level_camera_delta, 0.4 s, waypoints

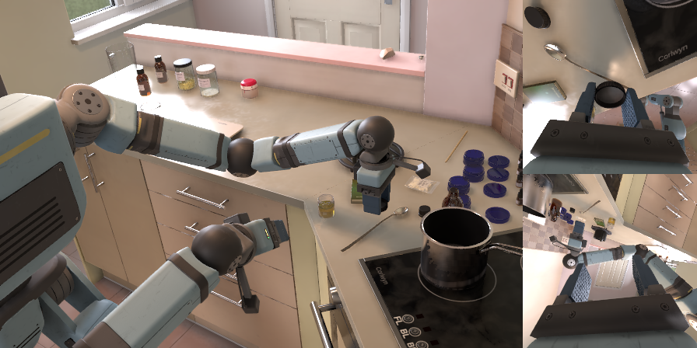R -69 613 793, 34 52 78, -90 41 12, 66. L 177 733 1042, 0 100 0, -53 0 -85, 43. Camera 833, -6 52 85, 99 11 0

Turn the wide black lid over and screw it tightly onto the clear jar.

R566542525543538503500 L455471388499529500493
